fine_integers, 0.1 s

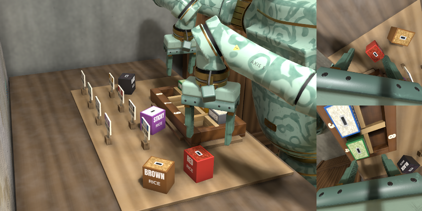R 379 -223 116, -1 -22 -98, 100 -9 1, 62. L 506 216 132, -1 0 -100, 71 -71 0, 74. Base. Camera 865 855 541, -32 -85 -42, -93 36 -1
37896,-22272,11619,21935,20115,-2314,6225,50630,21581,13245,-29036,-11992,143,7368,0,0,0

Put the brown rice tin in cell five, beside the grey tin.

41428,-26048,11662,23454,18937,-1624,6225,55547,20207,12068,-29069,-12010,-42,7368,6,-1,0
